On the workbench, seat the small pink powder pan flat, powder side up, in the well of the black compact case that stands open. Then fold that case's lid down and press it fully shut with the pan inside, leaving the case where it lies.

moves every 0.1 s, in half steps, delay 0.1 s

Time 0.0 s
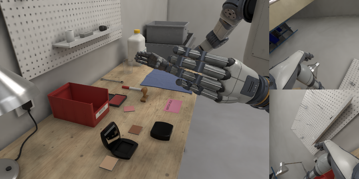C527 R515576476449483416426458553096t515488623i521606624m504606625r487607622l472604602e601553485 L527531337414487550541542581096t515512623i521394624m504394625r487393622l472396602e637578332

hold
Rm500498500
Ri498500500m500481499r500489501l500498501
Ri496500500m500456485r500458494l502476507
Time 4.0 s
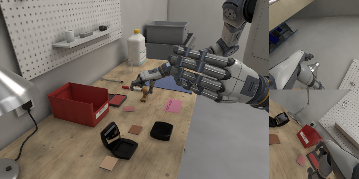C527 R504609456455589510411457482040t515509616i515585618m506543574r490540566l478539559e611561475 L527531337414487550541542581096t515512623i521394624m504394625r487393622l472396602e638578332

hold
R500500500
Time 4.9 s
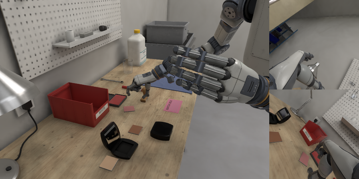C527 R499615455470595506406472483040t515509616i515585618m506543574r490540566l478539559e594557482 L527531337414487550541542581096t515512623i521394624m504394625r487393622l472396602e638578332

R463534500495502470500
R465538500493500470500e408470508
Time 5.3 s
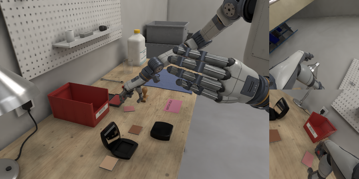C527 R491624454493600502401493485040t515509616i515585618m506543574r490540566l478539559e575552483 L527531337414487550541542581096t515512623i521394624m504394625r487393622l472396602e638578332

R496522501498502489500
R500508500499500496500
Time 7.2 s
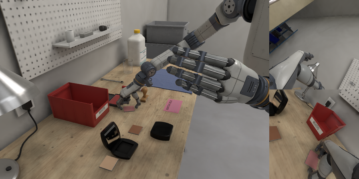C527 R491630453500600500401500485041t515508616i515585617m506543574r490540566l478539559e572554480 L527531337414487550541542581096t515512623i521394624m504394625r487393622l472396602e638578332

hold
R500502500t500502500i500498500
R500504500t500506500i501494500m500500498r500500499l501501499
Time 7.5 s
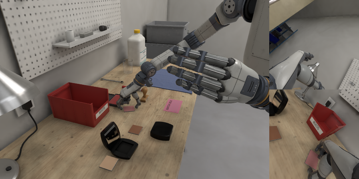C527 R491630453500600500401500485040t515509616i515585617m506543574r490540566l478539559e572554480 L527531337415487550541542581096t515512623i521394624m504394625r487393622l472396602e638578332

R500506500t501511499i502489499m500500497r500500497l501501498
R502508500i501490499m500500497l501501497
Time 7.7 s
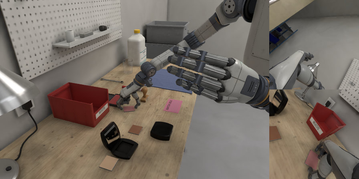C527 R490630453500600500401500485033t515514616i515581617m506543573r490540565l479539558e572554480 L527531337415487550541542581096t515512623i521394624m504394625r487393622l472396602e638578332

Rt501510498i501489498m500500497r500500497
Rt500504499i500495499m500500497r500500497l500500498
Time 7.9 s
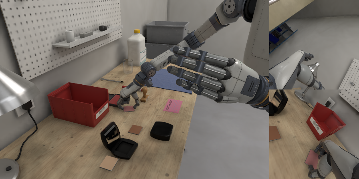C527 R490630453500600500401500485028t516517615i516577616m506543571r490540563l479540556e572554480 L527531337415487550541542581096t515512623i521394624m504394625r487393622l472396602e638578332

R504508501t500502499i500498499m500500497r500500497l500500498
Rt500503499i501497499m500500497r500500497l500500498
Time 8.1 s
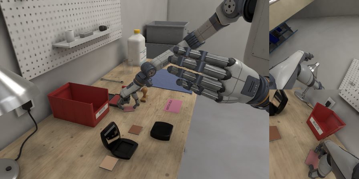C527 R490630453500600500401500485028t516517615i515577616m506543569r490540561l479540555e572554480 L527531337415487550541542581096t515512623i521394624m504394625r487393622l472396602e638578332

R504502501t500505498i501496498m500500497r500501498l500501498
R502496500t500506498i501494498r500501498
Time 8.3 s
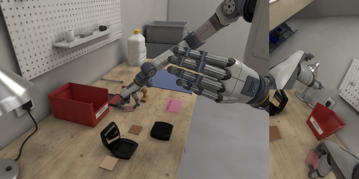C527 R491631453500600500401500485028t516517614i516577615m506543568r490540560l478540554e572554480 L527531337415487550541542581096t515512623i521394624m504394625r487393622l472396602e638578332

R500484500t500507498m500501498l500501499
R500476498i501492497r500501498l500501499
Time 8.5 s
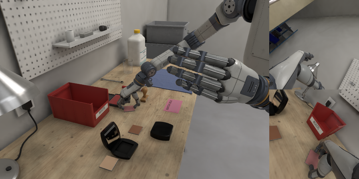C527 R491629453500600500401500485028t515517614i516577615m506544566r490541559l478541553e572554481 L527531337414487550541542581096t515512623i521394624m504394625r487393622l472396602e638578332

R500482498500498500500t501508498i501491497m500501498
Rt501509497i501490496r500501498l500500499
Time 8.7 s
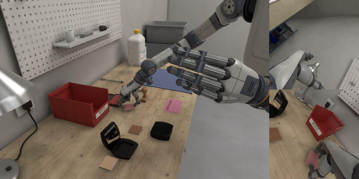C527 R491627453500600500401500485029t515516614i516577614m506544565r490542558l478542552e572552482 L527531337415487550541542581096t515512623i521394624m504394625r487393622l472396602e638578332

Rt501510497i501491497m500501498
Rr500501499l500500499
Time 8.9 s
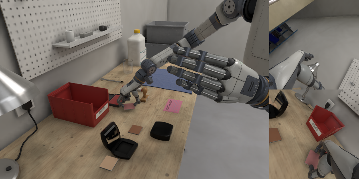C527 R491627453500600500401500484029t516516613i516577614m506545564r490542557l478541552e572552482 L527531337415487550541542581096t515512623i521394624m504394625r487393622l472396602e638578332

R500496500i501491497r500501499
R500478490500496500500
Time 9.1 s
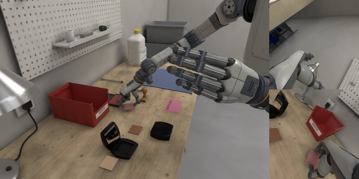C527 R491627453500600500401500484030t516516613i516577614m506545563r490542557l478541552e572552482 L527531337415487550541542581096t515512623i521394624m504394625r487393622l472396602e638578332

R500456475500492500500
R499436459498486500500
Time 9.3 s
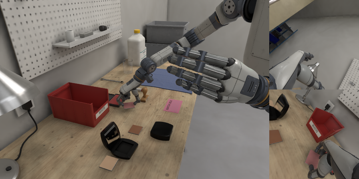C527 R491622451500600500402500482030t516516613i516577614m506545563r490543556l478542551e572550483 L527531337415487550541542581096t515512623i521394624m504394625r487393622l472396602e638578332

R500430445498480500500
R502450431498474500500
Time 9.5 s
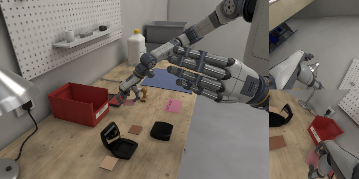C527 R491614445500600500403500475030t516516613i516577614m506545563r490543556l478542551e570547485 L527531337415487550541542581096t515512623i521394624m504394625r487393622l472396602e638578332

R504476419498468498500
R505492417498466498500
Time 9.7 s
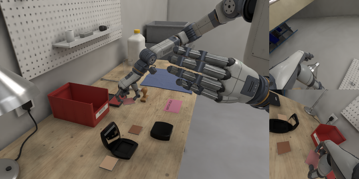C527 R492611436501600499407500463030t516516613i516577614m506545563r490543556l478542551e568547483 L527531337414487550541542581096t515512623i521394624m504394625r487393622l472396602e638578332

R505498417496466499500
R505500415496464499500
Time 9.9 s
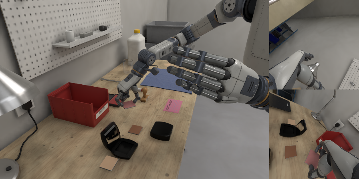C527 R492611427501600499413501451030t516516613i516577614m506545563r490543556l478542551e565549480 L527531337414487550541542581096t515512623i521394624m504394625r487393622l472396602e638578332

R505500417496464499500
R505500415496466499500
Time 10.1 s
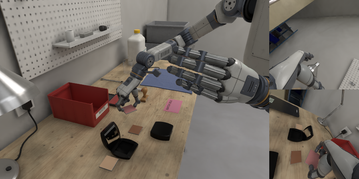C527 R493611418502600498420500440030t516516613i516577614m506545563r490543556l478542551e562552476 L527531337414487550541542581096t515512623i521394624m504394625r487393622l472396602e638578332

R505500415498466500500
R505498415498466500500
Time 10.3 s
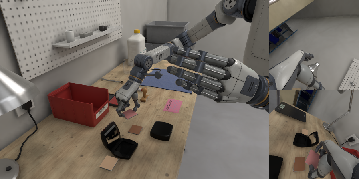C527 R493611408503600498428500430030t516516613i516577614m506545563r490543556l478542551e558554471 L527531337414487550541542581096t515512623i521394624m504394625r487393622l472396602e638578332

R503500416498466500500
R500510418498466500500
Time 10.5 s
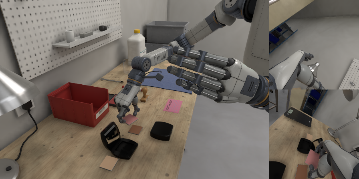C527 R494611399503600498438500422030t516516613i516577614m506545563r490543556l478542551e555556466 L527531337414487550541542581096t515512623i521394624m504394625r487393622l472396602e638578332

R498522420498466498500
R493536439498474500500
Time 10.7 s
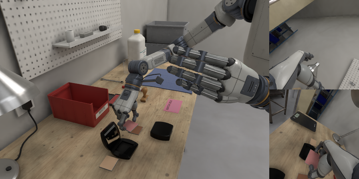C527 R494614390505600498449501414030t516516613i516577614m506545563r490543556l478542551e551558458 L527531337414487550541542581096t515512623i521394624m504394625r487393622l472396602e638578332

R489548460498486502500
R489544477500492502500
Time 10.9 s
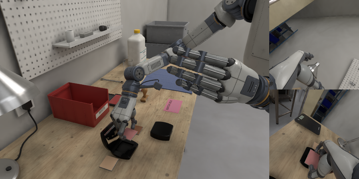C527 R493617386505600498454500411030t516516613i516577614m506545563r490543556l478542551e550559455 L527531337414487550541542581096t515512623i521394624m504394625r487393622l472396602e638578332

R491532486500494500500
R495518493
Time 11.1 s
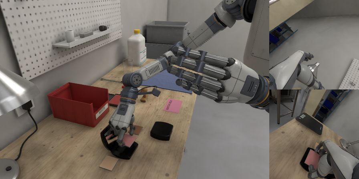C527 R492623384505600498457500410030t516516613i516577614m506545563r490543556l478542551e549560448 L527531337414487550541542581096t515512623i521394624m504394625r487393622l472396602e638578332

hold
hold
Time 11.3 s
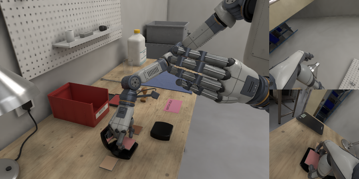C527 R492623383505600498457500410030t516516613i516577614m506545563r490543556l478542551e549561447 L527531337414487550541542581096t515512623i521394624m504394625r487393622l472396602e638578332

hold
R498500502
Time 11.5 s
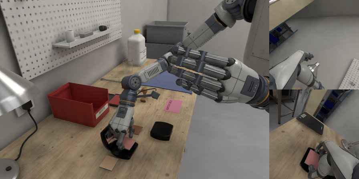C527 R492623383505600498457500410030t516516613i516577614m506545563r490543556l478542551e549561447 L527531337414487550541542581096t515512623i521394624m504394625r487393622l472396602e638578332

R496504499
R494506499
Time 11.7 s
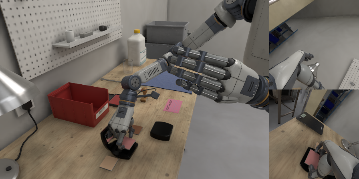C527 R491624383505600498457500410030t516516613i516577614m506545563r490543556l478542551e549561447 L527531337414487550541542581096t515512623i521394624m504394625r487393622l472396602e638578332

R492508498
R492508498
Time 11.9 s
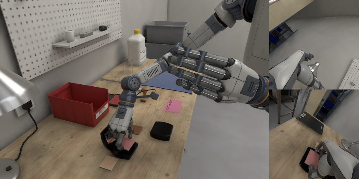C527 R491625383505600498457500410030t516516613i516577614m506545563r490543556l478542551e548561446 L527531337414487550541542581096t515512623i521394624m504394625r487393622l472396602e638578332

R494510499
R496508501
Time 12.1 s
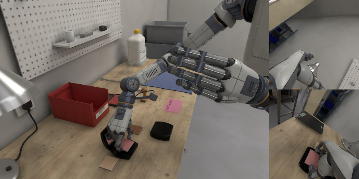C527 R490626383505600498457500410030t516516613i516577614m506545563r490543556l478542551e548561445 L527531337414487550541542581096t515512623i521394624m504394625r487393622l472396602e638578332

R498508500
R498508498
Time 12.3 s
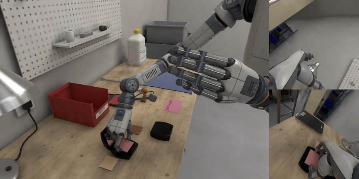C527 R490626383505600498457500410030t516516613i516577614m506545563r490543556l478542551e548561444 L527531337414487550541542581096t515512623i521394624m504394625r487393622l472396602e638578332

R500508500
R500506500
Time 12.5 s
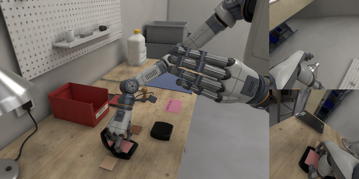C527 R490627383505600498457500410030t516516613i516577614m506545563r490543556l478542551e548561443 L527531337414487550541542581096t515512623i521394624m504394625r487393622l472396602e638578332

R500508500
R500508500
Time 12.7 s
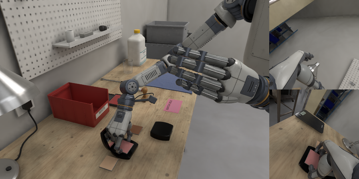C527 R490628383506600498457500410030t516516613i516577614m506545563r490543556l478542551e548561443 L527531337414487550541542581096t515512623i521394624m504394625r487393622l472396602e638578332

R500508502
R500500500t499510497i501490497
